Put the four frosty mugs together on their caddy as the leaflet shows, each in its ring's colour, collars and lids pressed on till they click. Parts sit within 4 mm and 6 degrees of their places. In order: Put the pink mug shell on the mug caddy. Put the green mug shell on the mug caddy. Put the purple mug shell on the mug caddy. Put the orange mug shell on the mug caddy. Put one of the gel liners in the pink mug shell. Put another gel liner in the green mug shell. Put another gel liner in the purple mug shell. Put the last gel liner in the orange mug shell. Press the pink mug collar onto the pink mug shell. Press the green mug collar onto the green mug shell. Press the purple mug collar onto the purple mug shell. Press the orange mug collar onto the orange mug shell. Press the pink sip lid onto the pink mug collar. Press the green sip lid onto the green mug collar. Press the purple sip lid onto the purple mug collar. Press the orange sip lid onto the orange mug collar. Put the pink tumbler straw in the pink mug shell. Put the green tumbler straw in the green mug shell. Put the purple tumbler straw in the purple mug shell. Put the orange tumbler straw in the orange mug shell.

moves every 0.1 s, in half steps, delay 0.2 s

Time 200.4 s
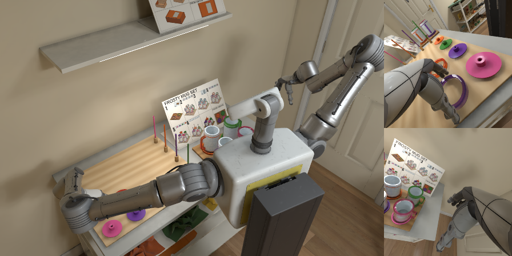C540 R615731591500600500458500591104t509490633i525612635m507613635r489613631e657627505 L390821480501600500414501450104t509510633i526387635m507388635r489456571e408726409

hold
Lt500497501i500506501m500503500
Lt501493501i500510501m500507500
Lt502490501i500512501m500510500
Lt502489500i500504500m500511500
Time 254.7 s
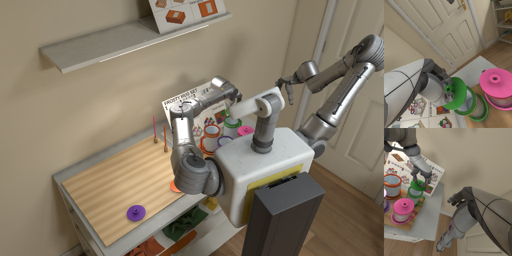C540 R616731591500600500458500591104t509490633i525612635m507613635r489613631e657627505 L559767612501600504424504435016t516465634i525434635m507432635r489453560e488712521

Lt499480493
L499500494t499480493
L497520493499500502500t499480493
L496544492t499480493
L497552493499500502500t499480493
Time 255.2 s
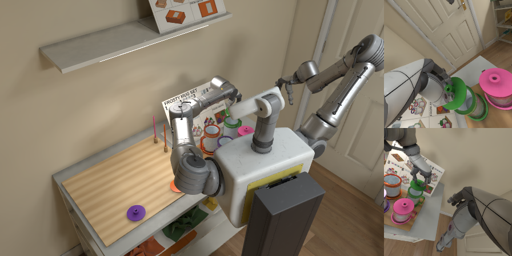C540 R616731591500600500458500591104t509490633i525612635m507613635r489613631e657627505 L558767612501600504424504436016t516465634i525434635m507432635r489453560e488712521

L496544495t499480493
L496530495t499480493
L499524494t499480493
L501520496t499480493
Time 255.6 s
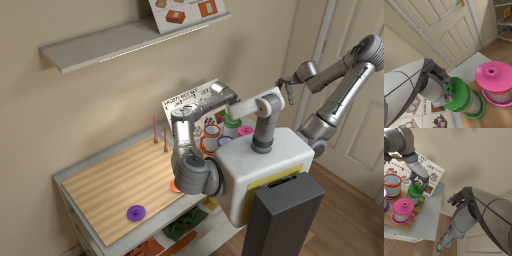C540 R616731591500600500458500591104t509490633i525612635m507613635r489613631e657627505 L557777611500600503424502435016t516465634i525434635m507432635r489453560e490718520

L499522494t499480493
L498522496t499480493e514502500
L498522496t499478492i499509497e516498501
Lt499475490i499510497m499513494
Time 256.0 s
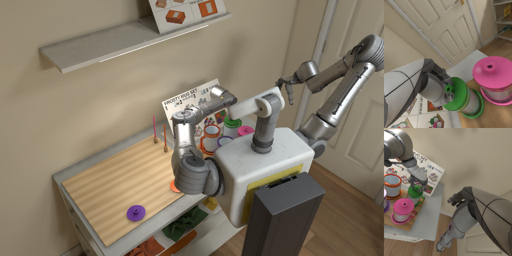C540 R616731591500600500458500591104t509490633i525612635m507613635r489613631e657627505 L558782611500600504424502435016t516465634i525434635m507432635r489453560e491720520

L499520494t503472489i498513496m499514494
Lt503471488m499515494
Lt503471488
L499516494t503471488
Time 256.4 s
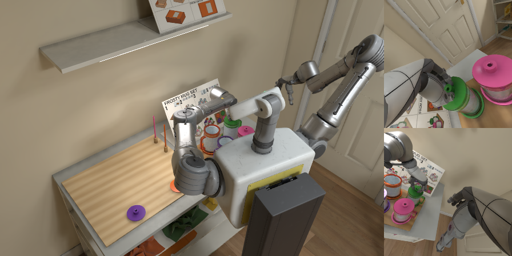C540 R616731590500600500458500591104t509490633i525612635m507613635r489613631e657627505 L558782611500600504424503435016t516465633i526434635m507432634r489453560e492719520

L499506494t503471488i498514495
L498494496t502476491i498511496m500512495
L498492496t501491498i499504499m500505499
L499492494t500500499i499500500m500500499
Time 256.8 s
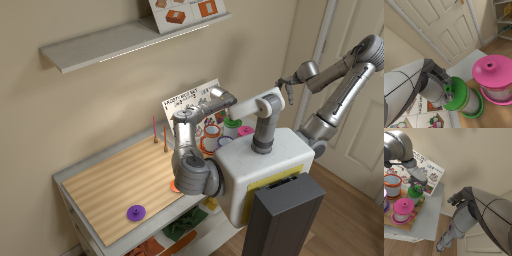C540 R616731591500600500458500591104t509490633i525612635m507613635r489613631e657627505 L558782611500600503424502436016t516465633i526434635m507432635r489453560e491719520

Lt500500499i500499500m500499500
Lt500500499i500499500
Li500499500m500499500
Lt500502500i500498500m500498500
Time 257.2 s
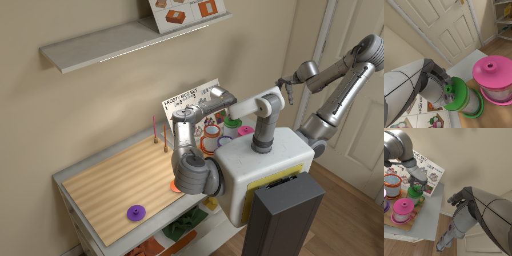C540 R616731591500600500458500591104t509490633i525612635m507613635r489613631e657627505 L558782611500600503424502435020t516467633i526433635m507430635r489453560e491718520

Lt499506501i500494500m500494500r500501503
Lt499507501i500494500r500502506
Lt499505501i500495500m500497500r500503507
L498496496r500502507
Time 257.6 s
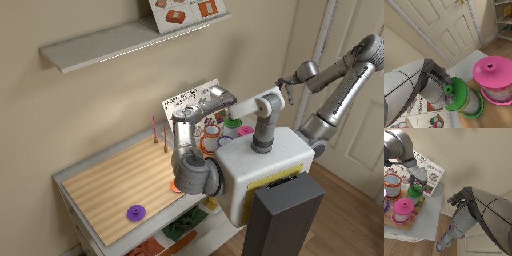C540 R616731591500600500458500591104t509490633i525612635m507613635r489613631e657627505 L558781611500600503424502435029t515472634i526427635m507425635r489454563e491718520

L496476492r500501505
L492454487t500501500i500498500m500499500
L478446475t499504500i500495500m500495500
L463454459500502500500t499506500i500494500m500494500r500500501
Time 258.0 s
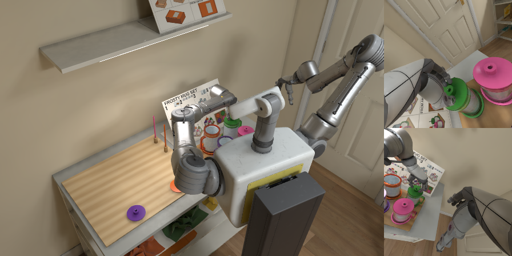C540 R616731591500600500458500591104t509490633i525612635m507613635r489613631e657627505 L557777610500600503424502435033t514474634i526425635m507424635r489457570e488716521

L445468439498504499500t499505500e406482481
L432482426498504499500
L424490417498504499500
L422494413498506499500
